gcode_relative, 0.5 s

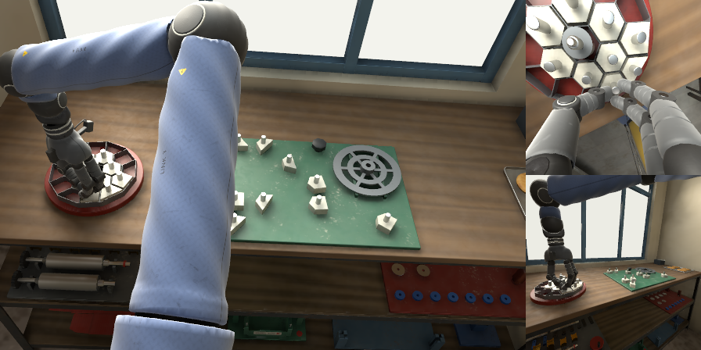R 708 126 70, -7 -12 -99, -42 -89 14, 0, tips 0 -12 177, 15 15 178, -15 6 176. Base. Camera -4 -320 986, 67 1 -74, 9 -99 7

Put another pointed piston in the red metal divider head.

G91 G1 X0.8 Y-0.9 Z15.4 A0.0 B0.0 C0.0 S6.4
M100 (thumb) 0.0 -10.3 3.0
M100 (index) 0.0 13.4 4.2
M100 (middle) 0.0 3.7 0.0
